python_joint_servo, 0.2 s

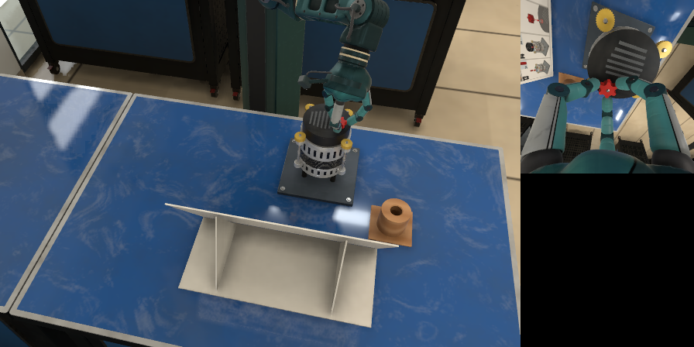R joints -99 46 62 -36 -90 -119, 54 558 212, 0 -1 -100, -85 -53 0, 28, tips 0 -22 152, 20 12 152, -18 11 151. Torso joints 774. Base. Camera 614 1116 981, -33 -53 -78, -84 54 -1
arm.servo_j([-1.733, 0.797, 1.089, -0.633, -1.579, -2.075])
arm.gripper.move(0.028)
arm.move_thumb(0.000, -0.022, 0.152)
arm.move_index(0.020, 0.012, 0.152)
arm.move_middle(-0.018, 0.011, 0.151)
torso.move(0.774)
base.move(0.000, 0.000, 0.000)

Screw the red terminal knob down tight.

arm.servo_j([-1.691, 0.700, 1.283, -0.399, -1.409, -2.561])
arm.move_thumb(0.000, -0.024, 0.153)
arm.move_index(0.022, 0.013, 0.153)
arm.move_middle(-0.016, 0.010, 0.153)
